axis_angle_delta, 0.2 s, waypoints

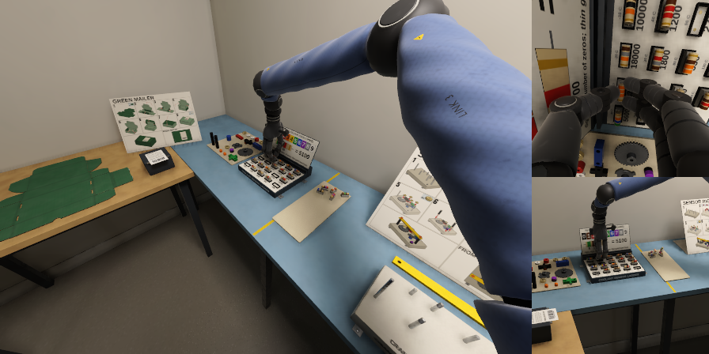R 922 96 61, 4 -5 -100, -79 61 -6, 3, tips 0 -12 176, 15 14 178, -15 13 177. Camera 140 12 541, 77 13 -62, 16 -99 0

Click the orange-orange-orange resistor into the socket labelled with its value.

position: 0.0 0.0 -1.7; rotation: -0.89 0.46 -0.01 0.1; gripper: 0.0; thumb: 0.0 2.1 -1.1; index: 0.0 -1.7 -0.8; middle: 0.0 -1.6 -0.7
